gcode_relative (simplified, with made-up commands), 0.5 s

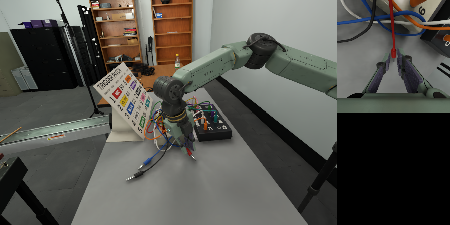R 775 117 49, -19 -15 -97, -66 -71 24, 18. Base. Camera 721 558 447, 22 -84 -49, -97 -22 -6

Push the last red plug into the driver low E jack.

G91 G1 X2.3 Y-5.2 Z-9.7
